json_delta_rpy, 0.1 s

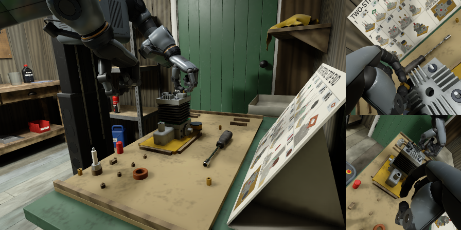R 463 -290 216, 0 0 -100, -5 100 0, 0, tips 17 34 107, 25 58 109, 6 44 75, -13 40 67. L 479 4 177, -1 0 -100, -100 5 1, 0, tips 17 -36 107, 25 -57 108, 6 -44 71, -13 -40 63. Base. Camera 848 -650 301, -53 81 -26, 84 54 -5

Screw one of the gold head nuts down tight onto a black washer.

{"left": {"position": {"x": 0.4, "y": -0.8, "z": 0.1}, "rotation": {"roll": 0.1, "pitch": 0.0, "yaw": -12.6}, "ring": {"ring_x": 0.0, "ring_y": 0.0, "ring_z": -0.9}}}
